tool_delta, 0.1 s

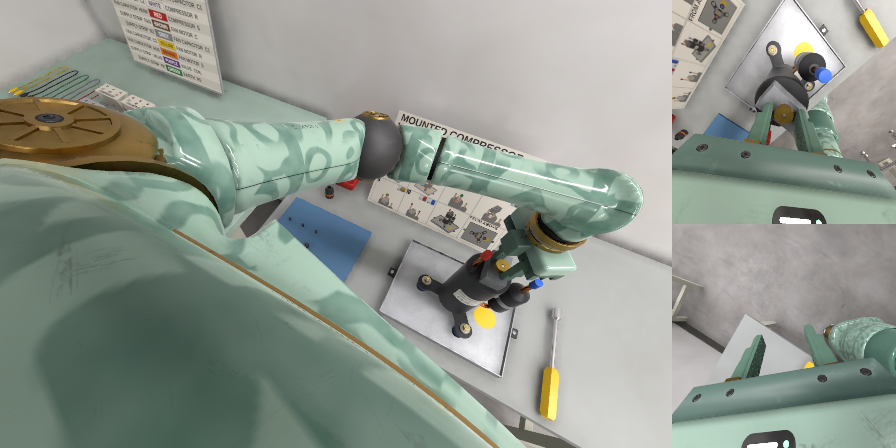R 579 429 -209, 9 93 -35, -96 -1 -28, 55. L 321 474 193, 0 100 0, 1 0 -100, 32. Base. Head 44 59. Camera 749, 0 86 51, 100 0 0

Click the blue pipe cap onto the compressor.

R500500500 L500500502500500500500 B500500500 E499500
